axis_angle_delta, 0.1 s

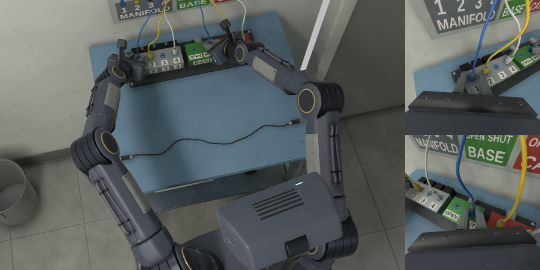R 771 -57 66, 66 38 -65, 50 -86 0, 13. L 767 181 69, 67 -38 -64, -50 -87 0, 26. Base. Camera -170 176 1543, 39 -9 -92, -21 -98 0

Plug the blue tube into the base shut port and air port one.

right position: 0.0 0.0 0.2; rotation: 0.59 -0.80 0.09 0.3; gripper: 2.8
left position: 0.0 0.0 0.0; rotation: -0.02 1.00 0.07 0.2; gripper: 2.4
base: 0.0 0.0 0.0
